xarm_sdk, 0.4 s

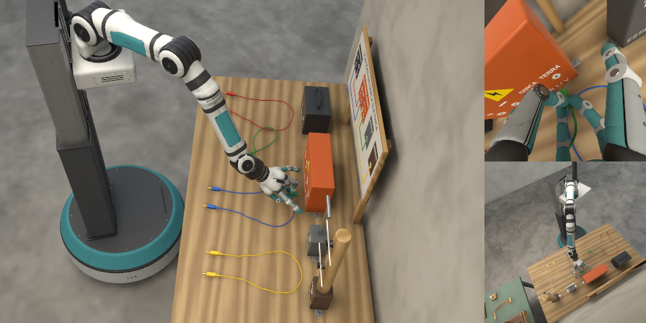R 643 -490 68, 72 -20 -67, -65 17 -74, 4, tips 0 -4 136, 89 -29 145, 12 6 142, -12 6 142, -89 -29 145. Base. Camera 148 -1458 1600, 18 59 -79, 97 -24 5
arm.set_servo_cartesian([642.8, -490.0, 68.2, -132.1, -0.1, -105.2])
arm.set_gripper_position(22)
arm.move_thumb(0.0, -3.6, 136.4)
arm.move_index(88.6, -28.9, 145.5)
arm.move_middle(11.9, 6.0, 141.7)
arm.move_ring(-12.0, 5.6, 141.7)
arm.move_little(-88.8, -28.7, 145.0)
base.move(0.0, 0.0, 0.0)

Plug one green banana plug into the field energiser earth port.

arm.set_servo_cartesian([656.9, -493.2, 69.5, -134.8, 0.0, -104.0])
arm.set_gripper_position(0)
arm.move_thumb(0.0, -3.2, 136.5)
arm.move_index(88.5, -29.0, 145.6)
arm.move_middle(2.6, 3.9, 137.2)
arm.move_ring(-1.1, 2.6, 136.7)
arm.move_little(-89.2, -28.5, 145.4)
base.move(-0.1, -0.1, 0.0)
